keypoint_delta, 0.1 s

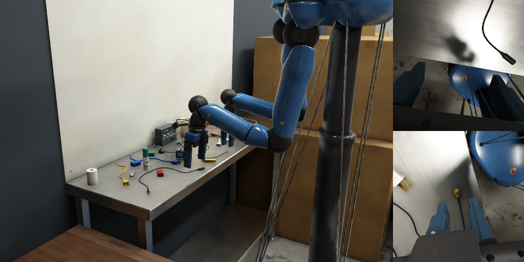R 146 558 1686, 0 100 1, 78 0 -62, 31. L -8 525 1371, -6 100 4, 52 0 85, 94. Base. Camera 606, 0 28 96, 100 0 0

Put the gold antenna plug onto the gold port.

R501500501499500497499499497 L500500500 B500500500
